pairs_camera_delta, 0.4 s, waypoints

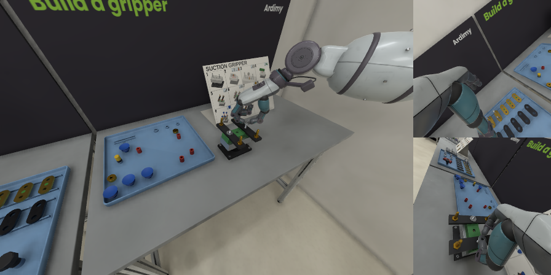R 156 -58 543, 0 74 67, -99 -11 11, 7, tips 24 38 133, 27 75 135, 9 55 81. L -618 -12 140, 0 74 67, 26 64 -72, 119, tips 21 14 152, 30 -130 154, 6 -130 154. Base. Head -15 42. Camera 441, 0 -75 -67

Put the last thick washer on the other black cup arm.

R: position x=-2 y=+4 z=+2 rotation rx=+0.1 ry=+0.0 rz=+0.0 grip=-7 thumb thumb_x=+0 thumb_y=+2 thumb_z=-1 index index_x=+0 index_y=-3 index_z=-1 middle middle_x=+0 middle_y=+0 middle_z=+0 | L: position x=+0 y=+0 z=+0 rotation rx=-0.1 ry=+0.0 rz=+0.0 | base forward=+0 left=+0 turn_left=+0.0 | head pan=+0.1 tilt=+0.0
